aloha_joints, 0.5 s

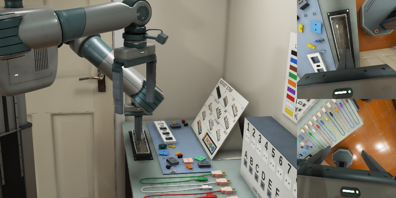R joints 100 16 -87 86 -81 97 -108, 625 -15 435, 0 0 -100, 0 -100 0, 128. L joints 60 2 123 127 -47 -86 -5, 196 520 44, 0 0 -100, -71 -70 0, 0. Torso joints 821. Base. Camera 1361 -894 803, -59 75 -30, 79 62 1
[1.051, 0.040, 2.150, 2.217, -0.826, -1.503, -0.091, 0.00, 1.745, 0.271, -1.511, 1.508, -1.410, 1.686, -1.890, 1.00, 0.821, 0.000, 0.000, 0.000]

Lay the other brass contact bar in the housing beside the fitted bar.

[1.044, 0.038, 2.158, 2.202, -0.820, -1.495, -0.083, 0.00, 1.745, 0.271, -1.511, 1.508, -1.411, 1.686, -1.890, 1.00, 0.821, 0.000, 0.000, 0.000]
